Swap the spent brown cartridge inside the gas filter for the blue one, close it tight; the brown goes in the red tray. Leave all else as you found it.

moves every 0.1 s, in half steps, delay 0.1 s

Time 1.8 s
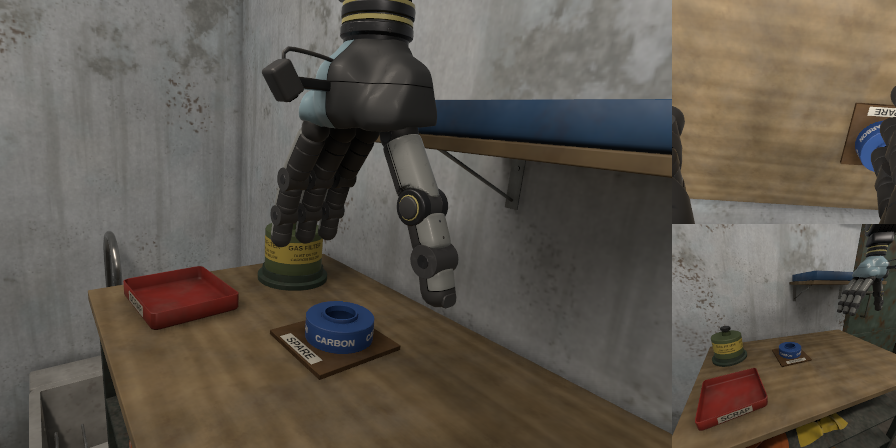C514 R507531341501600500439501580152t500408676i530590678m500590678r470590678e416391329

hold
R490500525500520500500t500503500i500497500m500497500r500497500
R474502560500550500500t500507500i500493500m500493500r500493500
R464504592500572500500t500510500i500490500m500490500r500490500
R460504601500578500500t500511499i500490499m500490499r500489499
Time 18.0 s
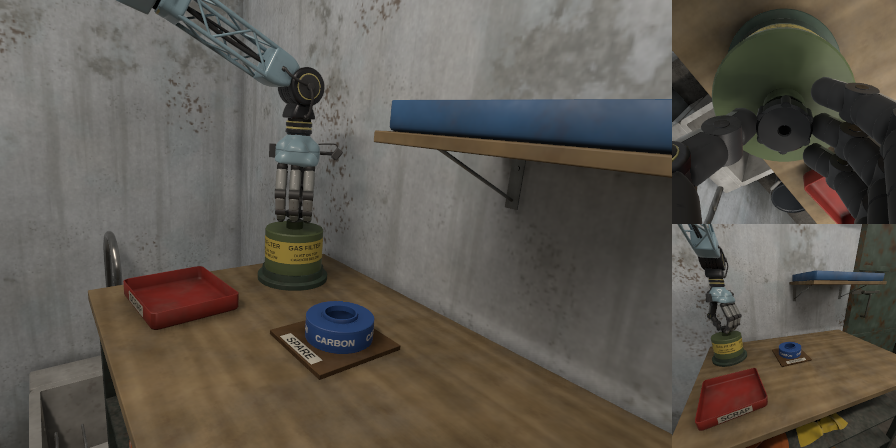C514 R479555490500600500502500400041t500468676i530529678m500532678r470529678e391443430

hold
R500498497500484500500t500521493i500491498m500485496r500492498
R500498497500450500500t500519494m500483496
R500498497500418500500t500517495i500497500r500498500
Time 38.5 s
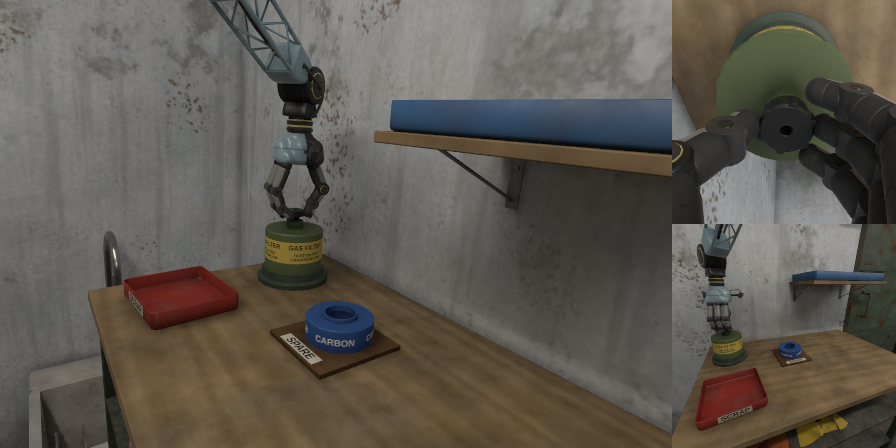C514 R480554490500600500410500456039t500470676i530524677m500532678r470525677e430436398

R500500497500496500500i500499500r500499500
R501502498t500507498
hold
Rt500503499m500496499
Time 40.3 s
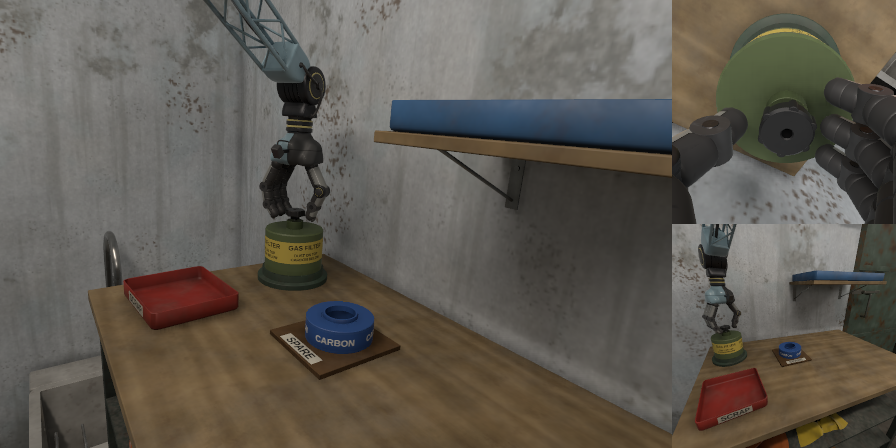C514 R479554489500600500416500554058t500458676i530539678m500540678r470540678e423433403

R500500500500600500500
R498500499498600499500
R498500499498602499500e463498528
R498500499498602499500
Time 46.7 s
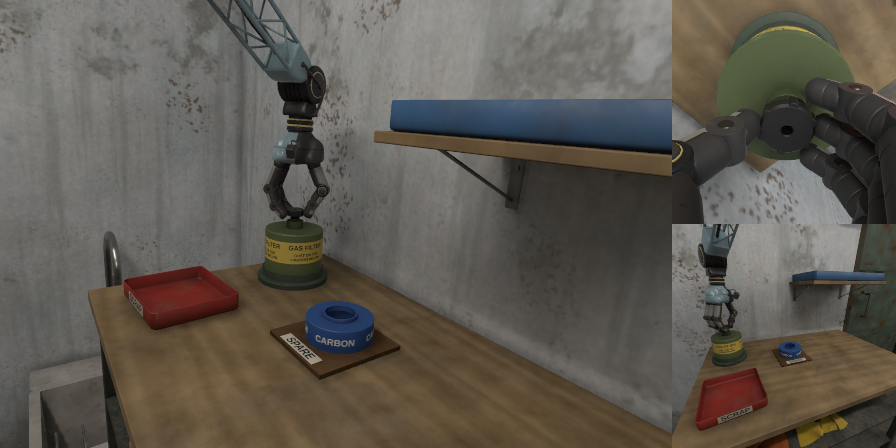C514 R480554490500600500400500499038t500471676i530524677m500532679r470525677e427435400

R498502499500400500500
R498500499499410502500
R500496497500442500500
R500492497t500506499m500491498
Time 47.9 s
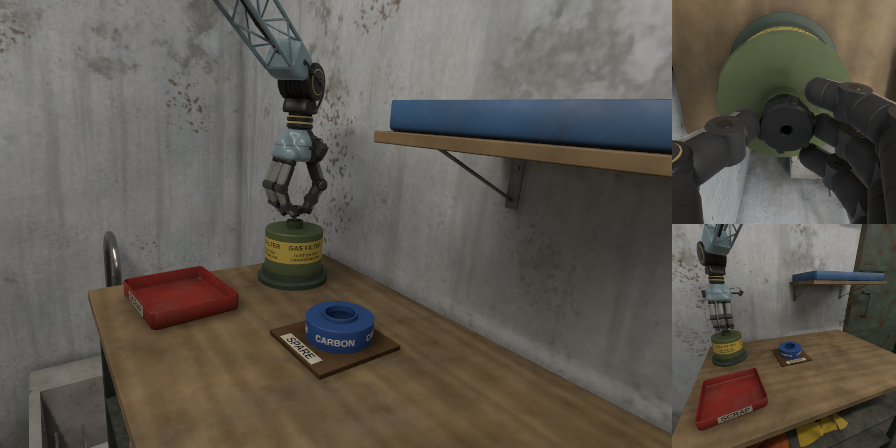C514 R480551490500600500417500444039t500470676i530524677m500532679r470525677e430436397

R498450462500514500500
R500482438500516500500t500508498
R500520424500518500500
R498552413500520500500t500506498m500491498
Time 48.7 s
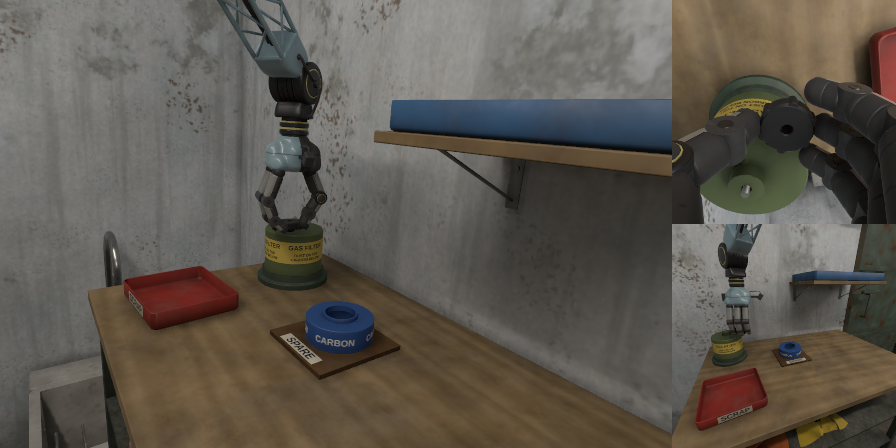C514 R479559462500600500405500468039t500470676i530524677m500532679r470525677e430422382

R498574420500520500500t500505499m500490498
R497582432500520500500t500506499r500499500
R499590443500520500500i500499500
R499592460500520500500
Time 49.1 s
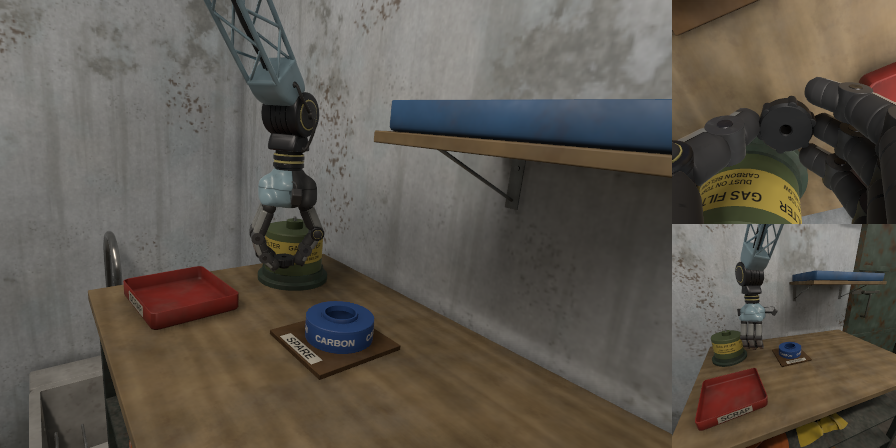C514 R478575448500600500402500481038t500470676i530524677m500531679r470525677e433424380

R500588476500518500500m500491498
R498572489500514500500
R500552497t500505499i500501500m500492498r500501500
R500528500t500504499
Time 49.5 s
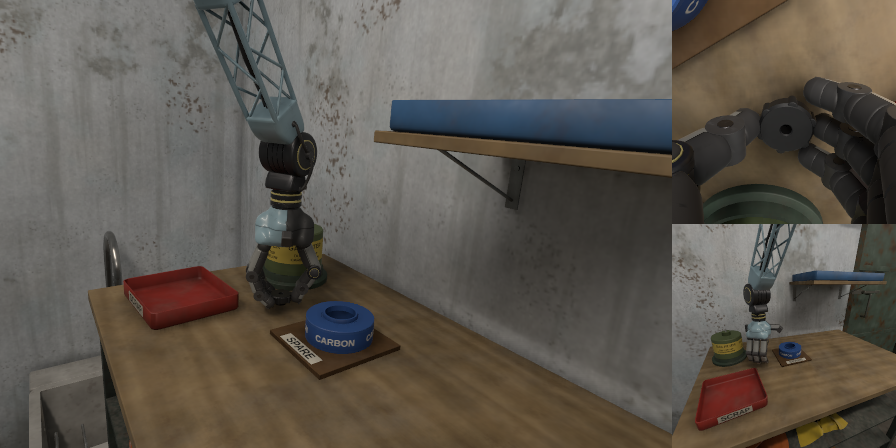C514 R478590444500600500400500491039t500470676i530523677m500532679r470524677e437432383

R500510500t500503499m500493498r500502500
Ri500501500
hold
Rt500505499m500491498r500499500
Ri500499500m500493499
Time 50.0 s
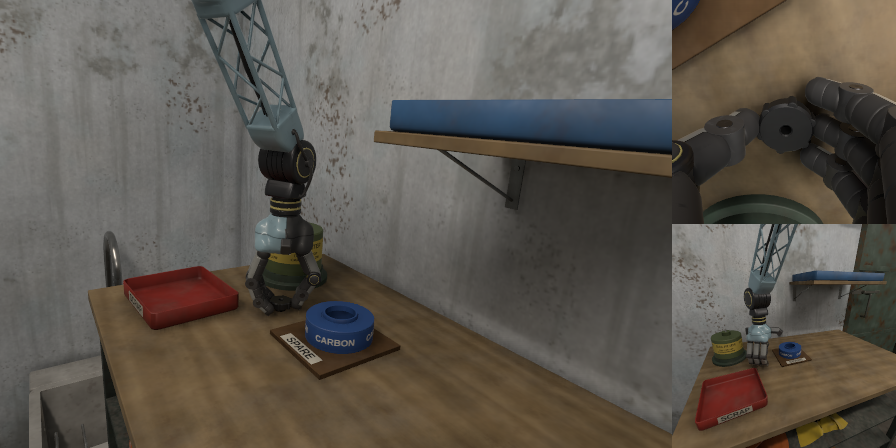C514 R478591444500600500400500491039t500469676i530524677m500531679r470526677e437433384

R500502500t500501500i500499500m500498500r500499500
Rt500499500i500501500m500501500r500501500
R500504500r500502500
Rt500498500i500502500m500501500r500503500
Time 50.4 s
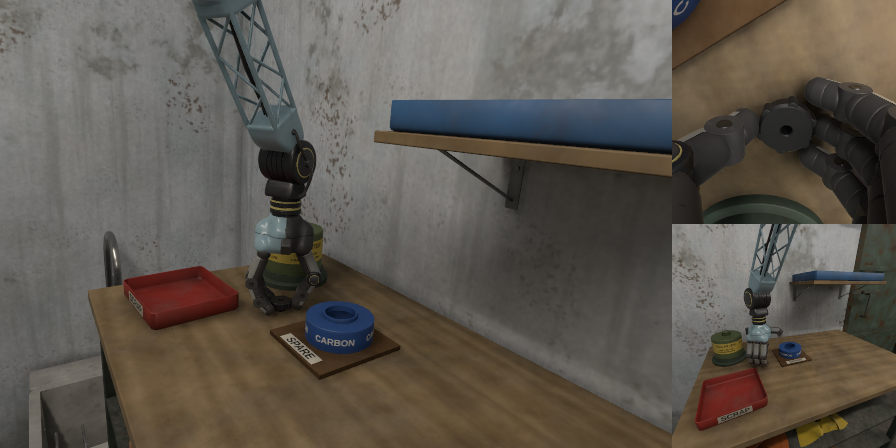C514 R478592444500600500400500491041t500469676i530525677m500533679r470527677e438433384

Ri500502500m500501500
R500492500500502500500t500496500i500504500m500504500r500504500
R500460500500506500500t500491500i500509501m500508500r500508501e482470497
R500424503500510500500t500489500i500512501m500510500r500511501e471448489
R499398509500516500500t500489499i500514500m500510499r500513500e462438485
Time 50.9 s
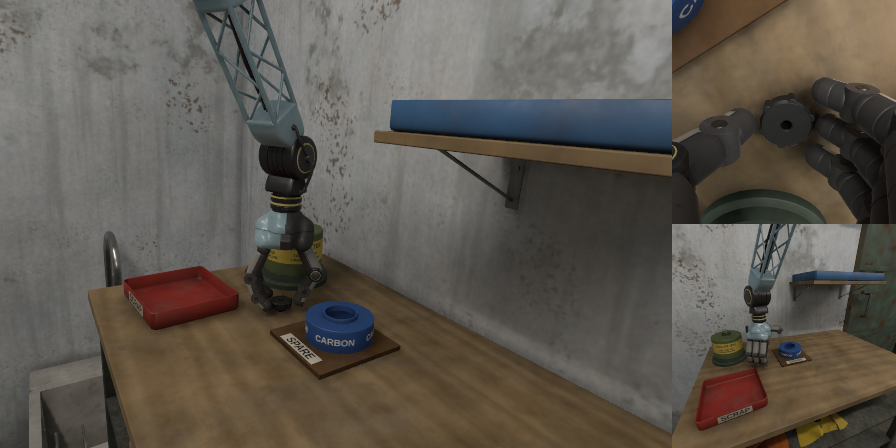C514 R478585445500600500400500495054t500462676i530533678m500539679r470534678e435427383

R500398517498522499500t500489500i500514500m500510499r500513500e462444485
R502402536498524499500t500489500i500513500m500510500r500513500e463456496
R500410552500524500500t500488500i500513500m500511500r500512500e467470508
R500422569499524502500t500488500i500512500m500511500r500512500
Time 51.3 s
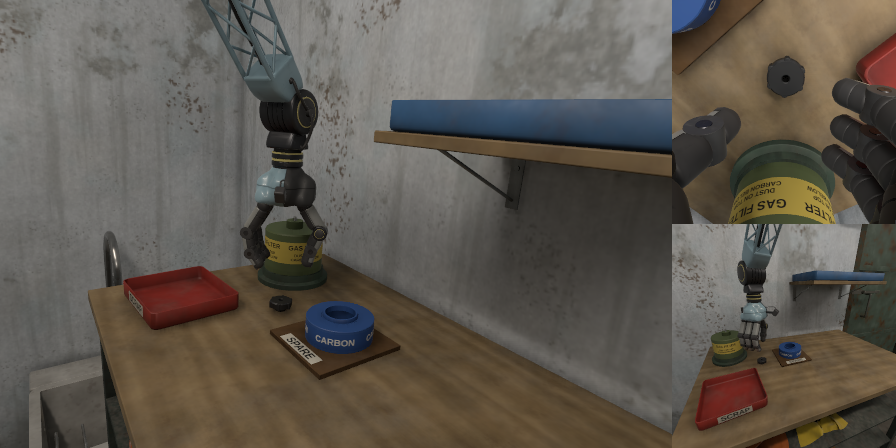C514 R478565451501600500401501510078t500450676i530548678m500551678r470549678e427418382

R501438582499524502500t500487500i500512500m500512500r500512500
R503454593500524500500t500487500i500512500m500512500r500512500
R501466599500524500500t500487500i500512500m500512500r500512500
R501476602500522500500t500487500i500512500m500512500r500512500
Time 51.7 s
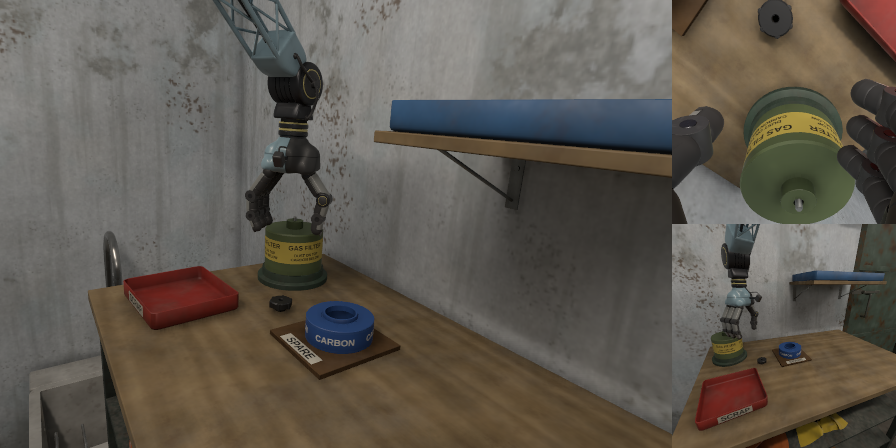C514 R479554468500600500404500527106t500436676i530563678m500565679r470563678e423421390

R500480603500522500500t500487500i500512500m500512500r500512500
R501484596501522498500t500487500i500512500m500512500r500512500
R499484580501518498500t500488500i500512500m500511500r500511500
R501490547501510498500t500490500i500511499m500511499r500511499
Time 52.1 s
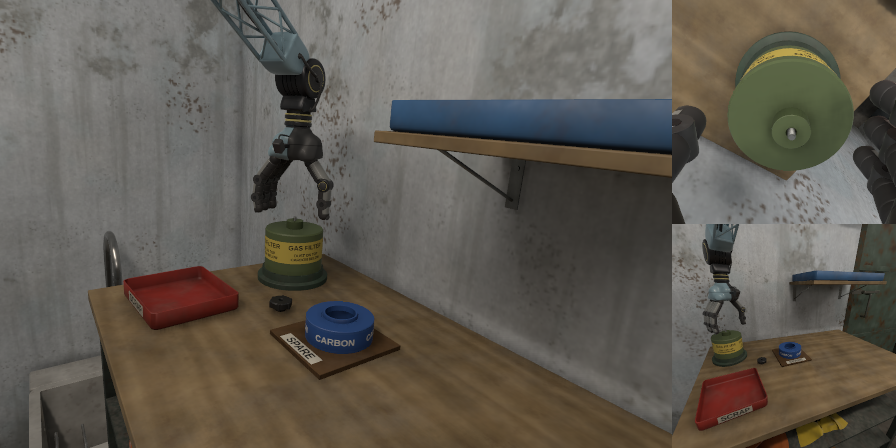C514 R479550487500600500409500541136t500421676i530578678m500580679r470577679e421430401

Rt500491501i500511500m500510500r500510500
Rt500492501i500509500m500507500r500508500
Ri500506500r500506500
R500500500500500500500t500494499r500503500
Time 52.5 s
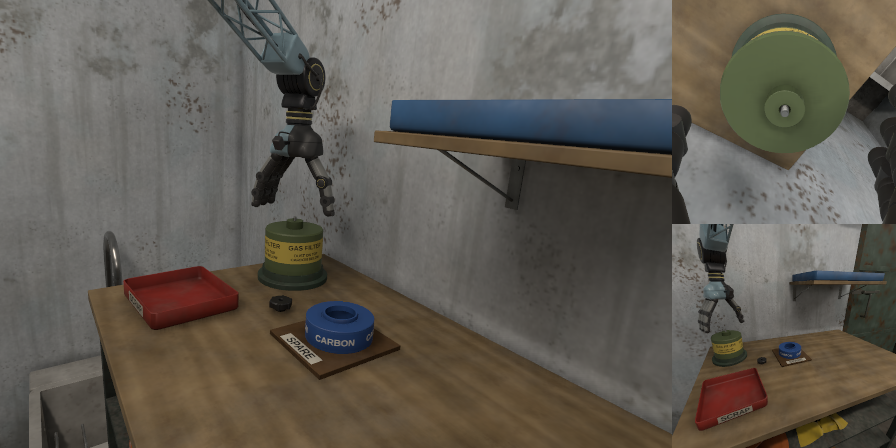C514 R479550489500600500409500542152t500411677i530590678m500591678r470589678e421431403

hold
R500518503
R501546506
R501570506
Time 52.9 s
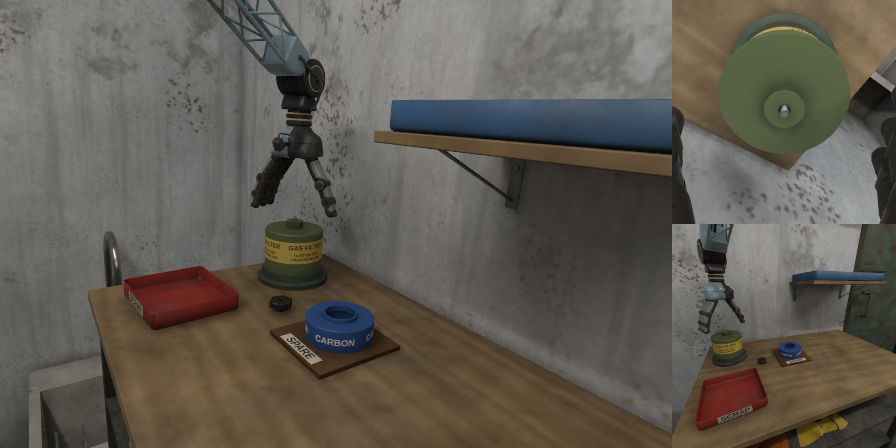C514 R479552490500600500409500542152t500407676i530590678m500591678r470591678e421432403

R500572503
R500560500
R500546500
R500530500
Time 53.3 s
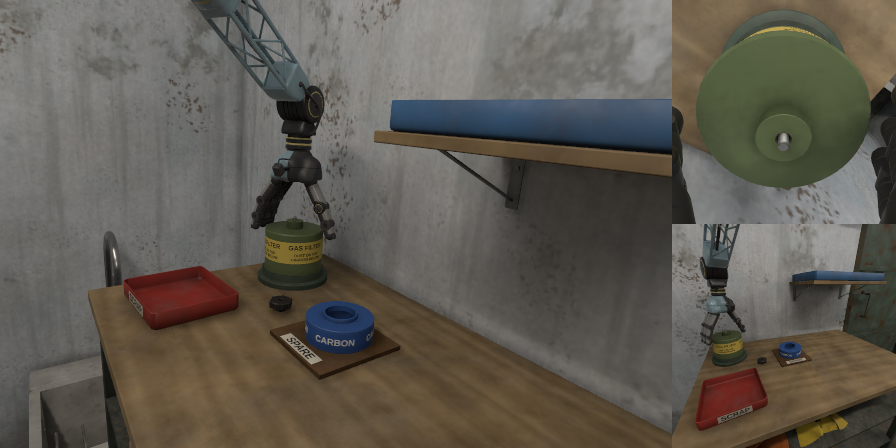C514 R479566490500600500409500542152t500407676i530590678m500591678r470590678e424440407

hold
hold
hold
hold
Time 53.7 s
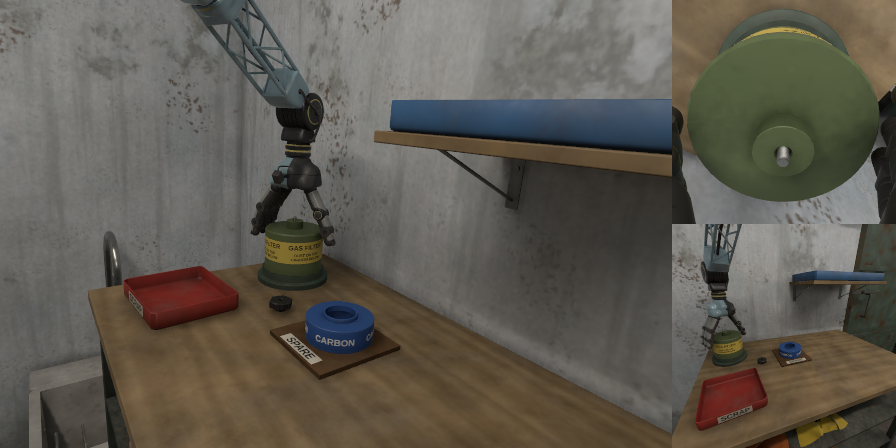C514 R479568490500600500409500542152t500407676i530590678m500591678r470590678e424441407

Rt500503500i500498500m500498500r500498500
Rt500506500i500494500m500494500r500494500
Rt500509500i500491500m500491500r500491500
Rt500510500i500490500m500490500r500490500
Rt500510500i500490500m500490500r500490500
Rt500509500i500489500m500490500r500490500
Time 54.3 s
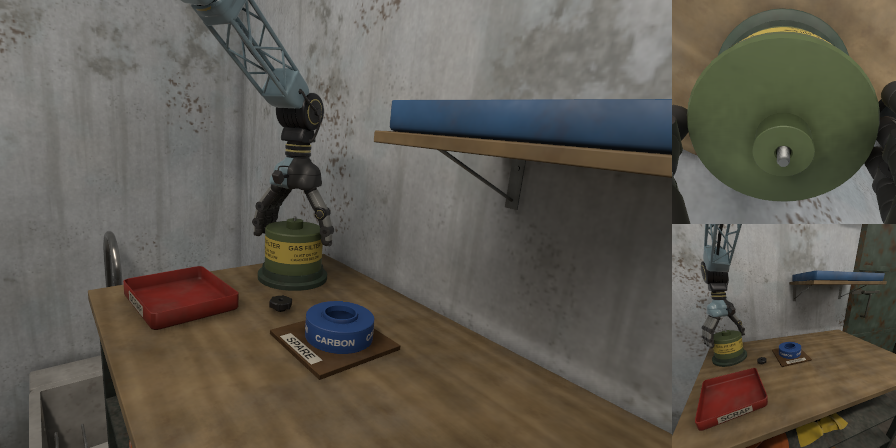C514 R479568490500600500409500542139t500417676i530580678m500580679r470580679e424441407

Rt500505500i500496500m500501500r500496500
Rt500494500i500496500m500503500r500496500
Rt500503502m500496501
R500500500t500516503i500491501m500488501r500492501
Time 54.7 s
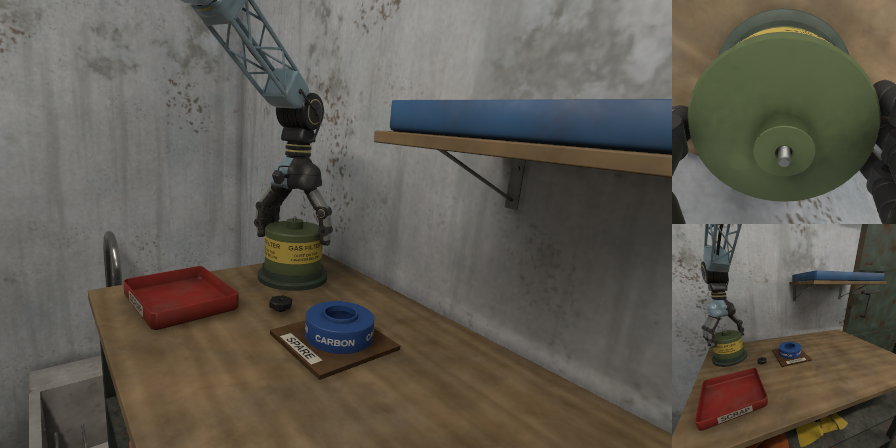C514 R479568490500600500409500542138t500418676i530573678m500579678r470573679e424441407

Rt500532503i500484501m500481502r500486501
Rt500533503i500483502m500481502r500485502
R500494500t500532502i500481501m500478502r500483501
R500468500
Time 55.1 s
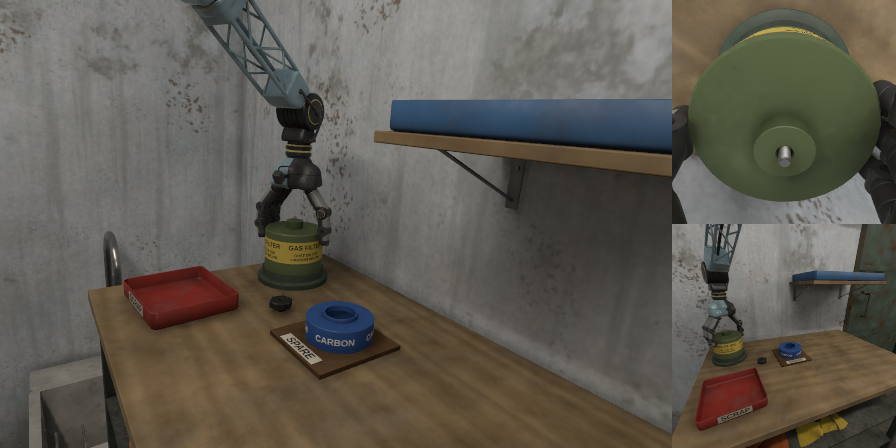C514 R479568490500600500409500542131t500422677i530571678m500577678r470570679e424441407

R500436500
R500398500t500530502m500479502r500484501
R498380499t500529502i500483501m500480502r500485501
R500374497t500528502i500484501m500481502r500486501e473442479
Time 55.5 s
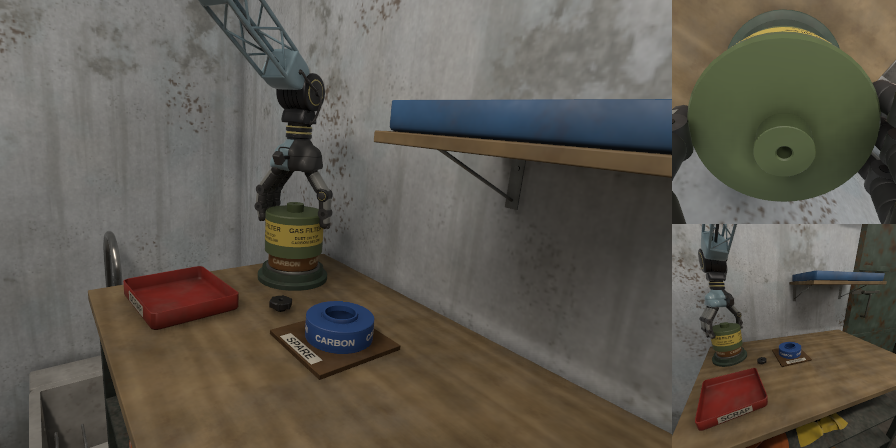C514 R479552490500600500409500542131t500422677i530570678m500576678r470570679e422433403

R502378487t500526502i500485501m500482502r500487501
R503396461t500525503r500488501
R507422431t500524503i500486501m500483502
R509462401t500523503i500487501m500484502r500489501
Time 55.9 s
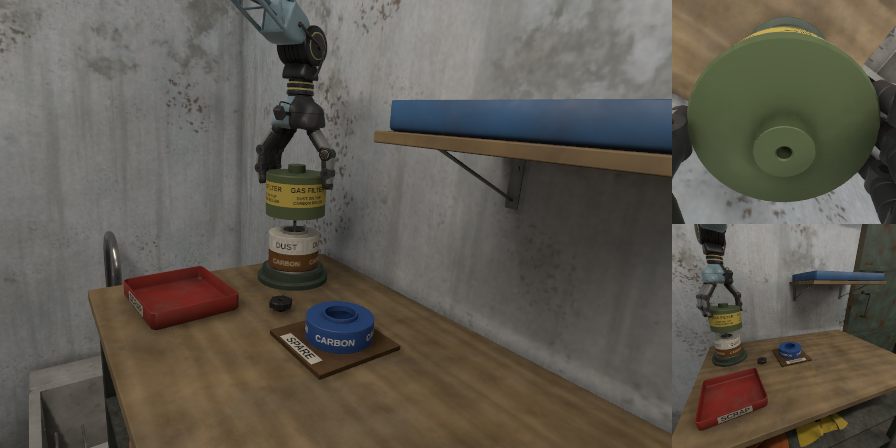C514 R480532483501600500409500542132t500421676i530570678m500576678r470570679e417420395

R510496389t500522503r500490501
R510518382i500488501
R513524382t500521503m500485502
R511522380
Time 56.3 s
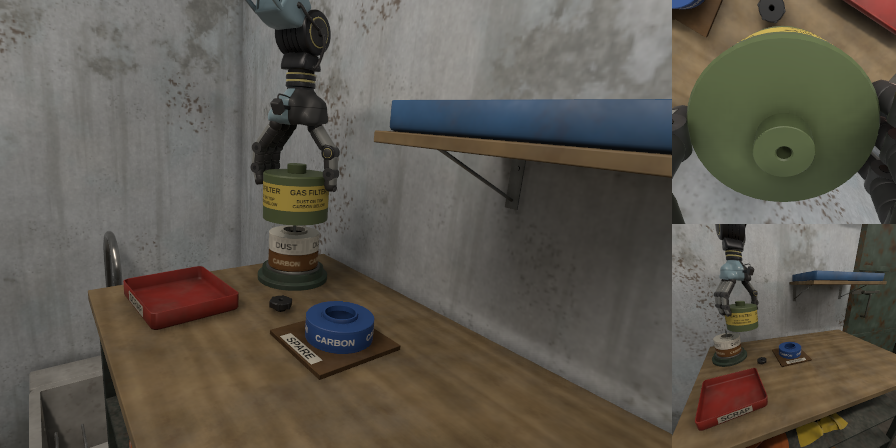C514 R482534461501600500409500542132t500421676i530571678m500576678r470570679e417409382

R510524382
R511524385
R511524385t500520503r500491501
R512522383
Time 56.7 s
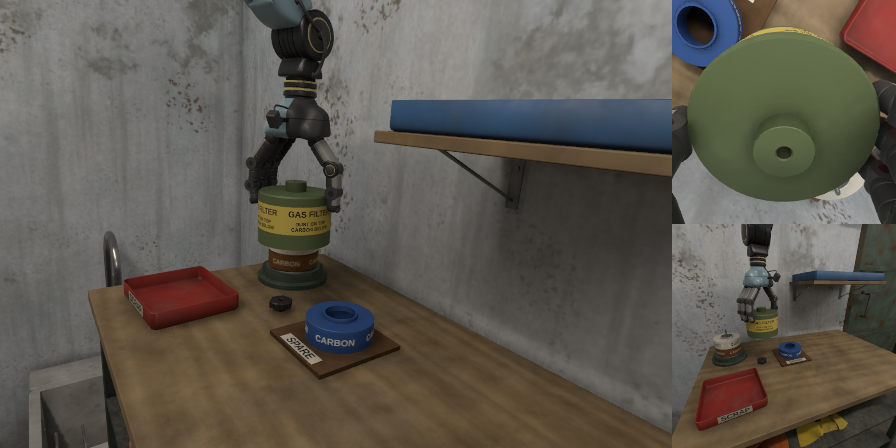C514 R484539437500600500409500542132t500421676i530570678m500576678r470570679e418403370

R510522382
R510522382
R512524383
R512524383e504486453
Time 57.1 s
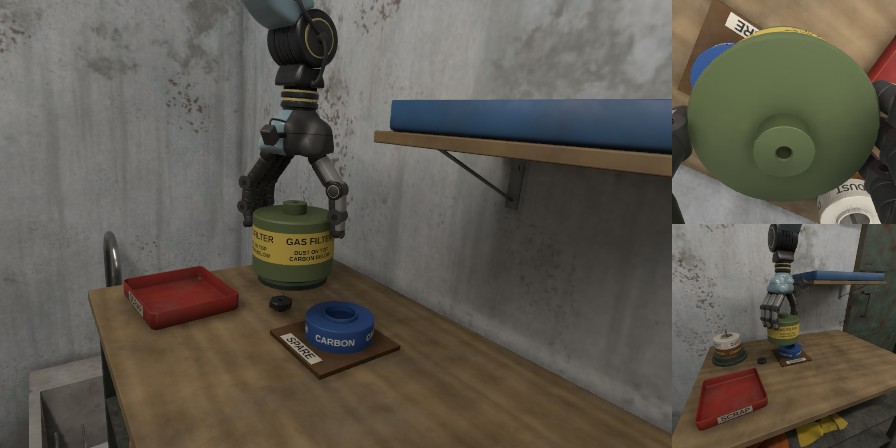C514 R486545414501600500409500542132t500421676i530570678m500576678r470570679e419399359

R509524384e505488455
R509522384e508490451
R509522384e510494448
R512526383e511498449
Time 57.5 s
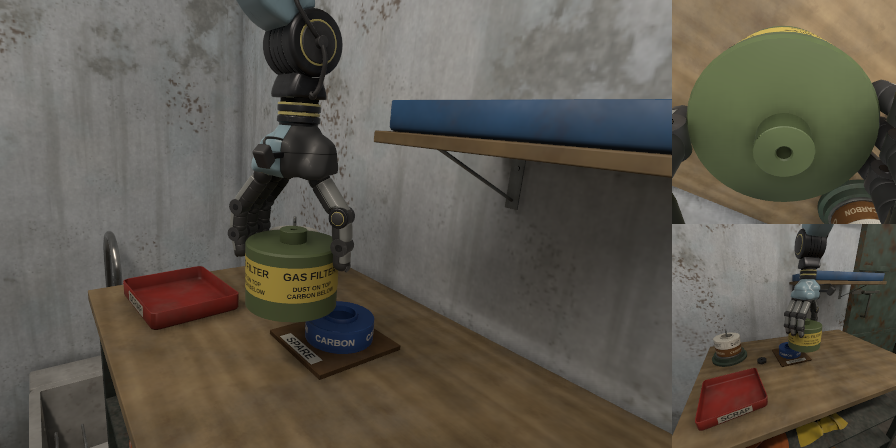C514 R487550391500600500409500542132t500421676i530570678m500576678r470570679e420397349

R511532388e518502451
R510546397e529512459
R506566411e539526469
R506582440e549540486
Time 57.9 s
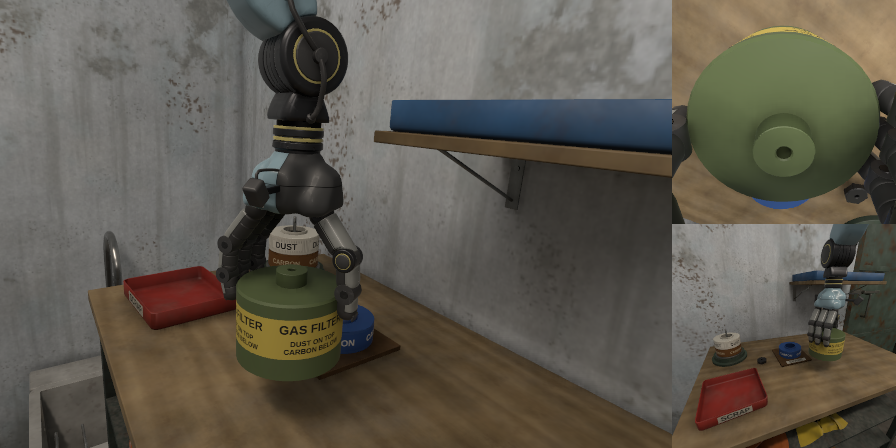C514 R489558372500600500409500542132t500421676i530570678m500576678r470570679e423398342

R503586465e550546501
R500568486e542540510
R499544494e526528511
R500516500e510512507
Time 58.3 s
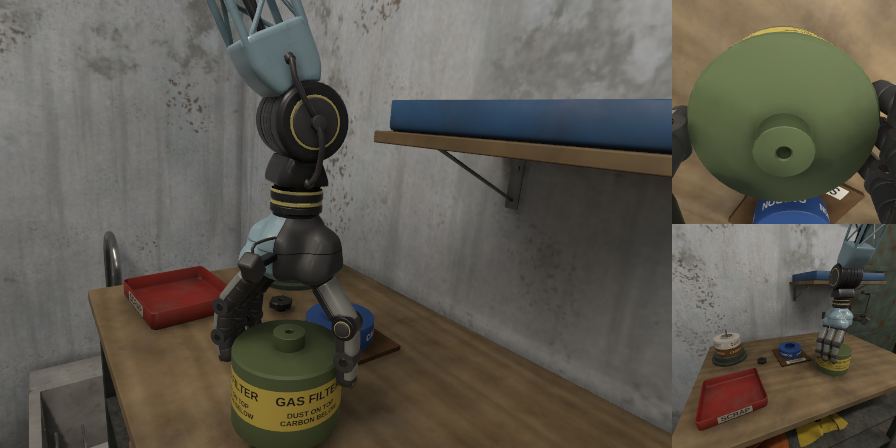C514 R490574365500600500409500542132t500421676i530570678m500576678r470570679e433406340

Re502504504
R499496502
hold
hold
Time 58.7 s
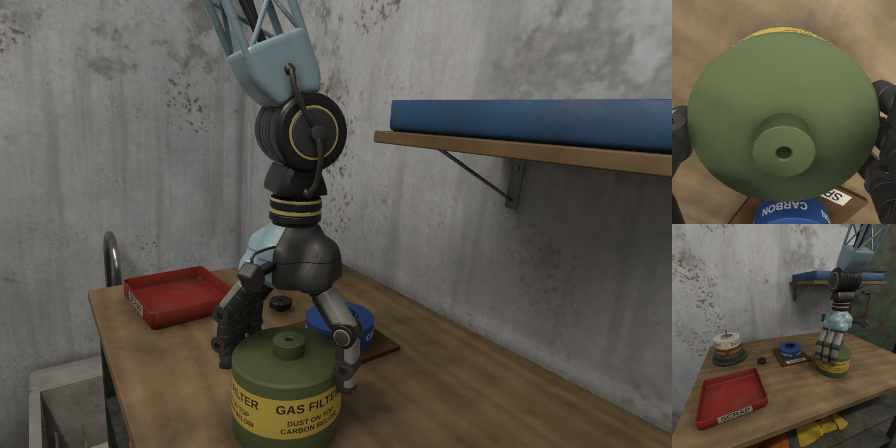C514 R489576365500600500409500542132t500421676i530570678m500576678r470570679e435408341

hold
R500500500t500514503i500492501m500490502r500494501
Rt500504501i500498500m500497500r500498500
R500500500t500499500i500501500m500501500r500501500
hold
Ri500501500m500501500r500501500
R500492500t500500501i500501500m500501500r500501500
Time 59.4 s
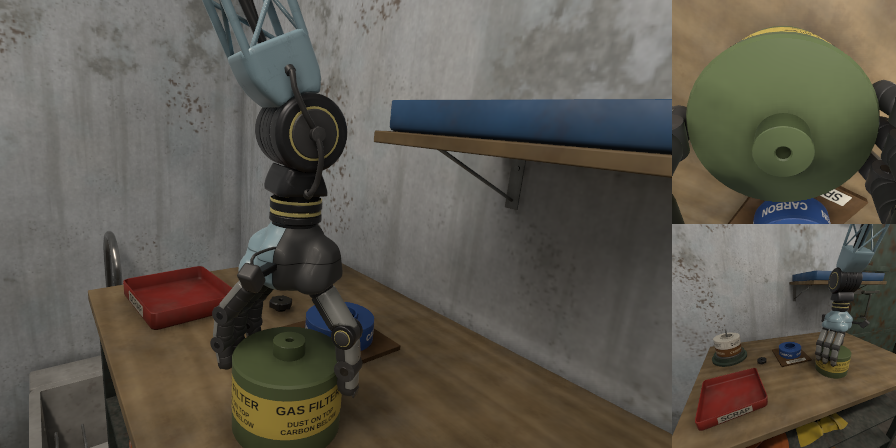C514 R490576365500600500409500542136t500419676i530572678m500578678r470571678e435408341

R499456502t500498500i500504500m500503500r500504500
R498416506t500497500i500504500m500504500r500505500
R496394527t500497500m500502500r500503500
R495404553t500499500i500504500r500504500
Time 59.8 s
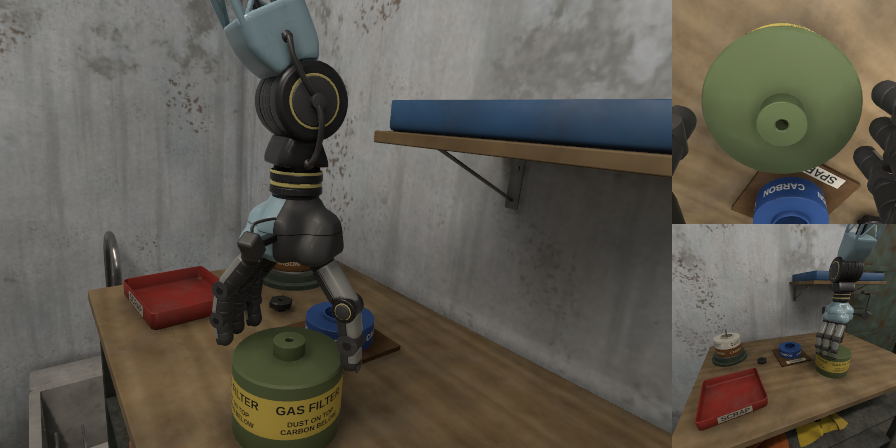C514 R489565366501600500409501542142t500417676i530575678m500581678r470575679e430403339

R493434586t500502500m500498500e460476535
R491464606m500498500r500503500e479494551
R489486620t500502500m500498500e493508561
R490496621t500501500e500516562
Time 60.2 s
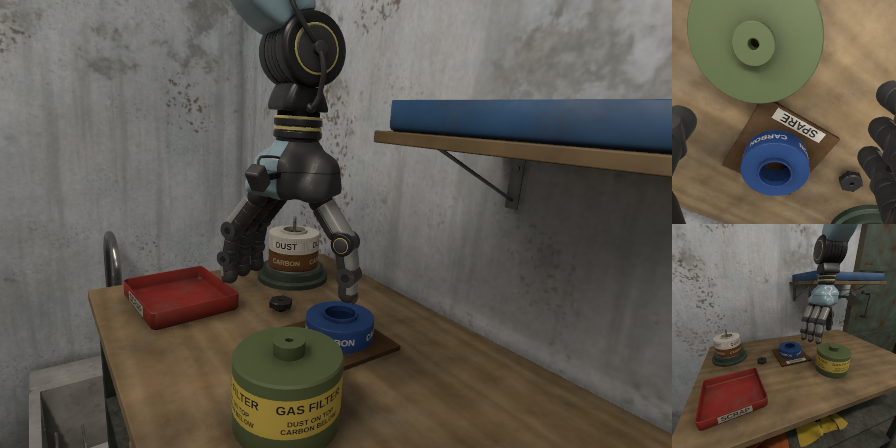C514 R488553386500600500409501542138t500418676i530579678m500579678r470578679e421397348

R489500620e502520563
R489500620e500520562
R488500621e500522562
R489498620e500524562
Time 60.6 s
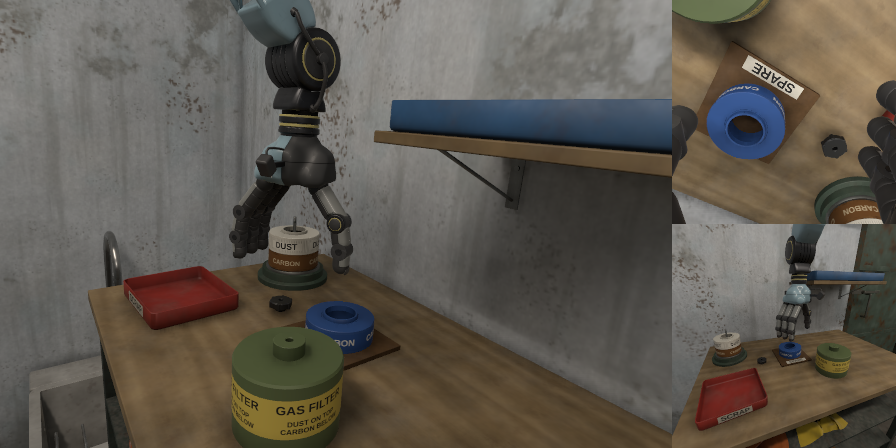C514 R486553407500600499409500542137t500418676i530579678m500579678r470579679e422401357

R489498620e499526563
R489498620
R489500620
R489500620
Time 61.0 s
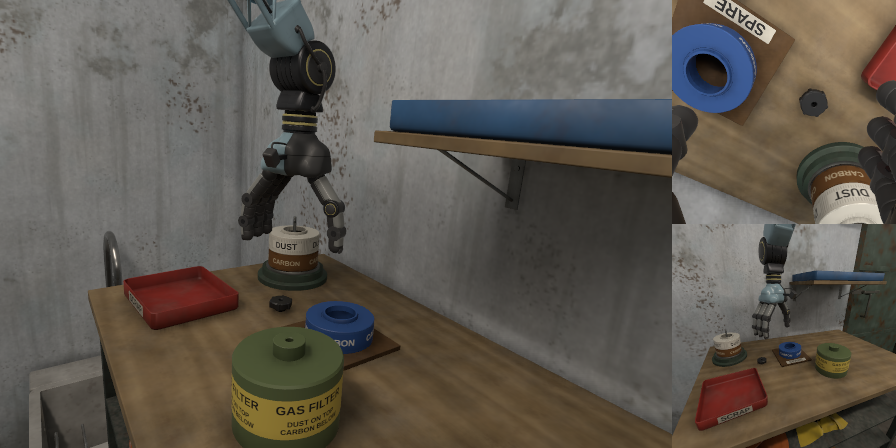C514 R484552435500600499409500542137t500418676i530579678m500579678r470579679e422408373

R489500620
R489500620
R489500620
R489498620
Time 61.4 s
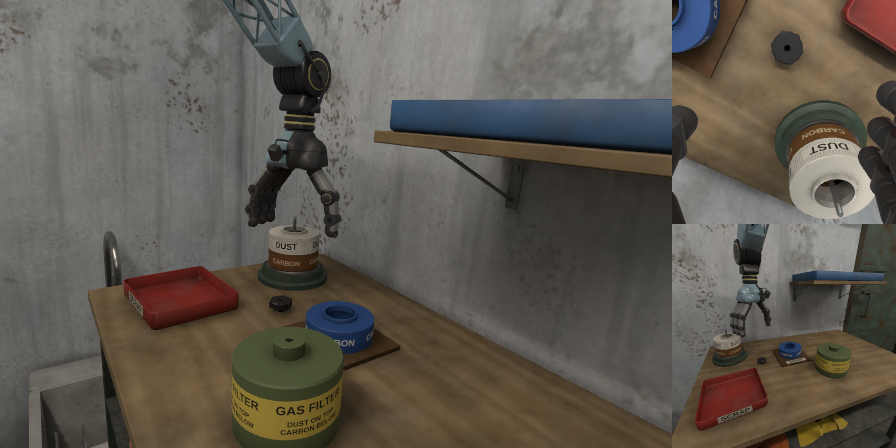C514 R482552458500600499409500542137t500418676i530579678m500579678r470579679e422416386

R489498620
R489500620
R489500612
R491500599
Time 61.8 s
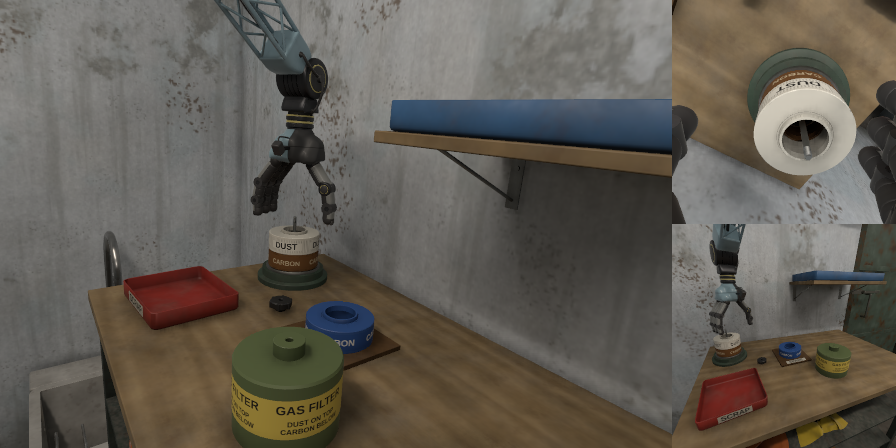C514 R480552482500600499409500542137t500418676i530579678m500579678r470579679e422428399

R494500560
R498500523
hold
hold
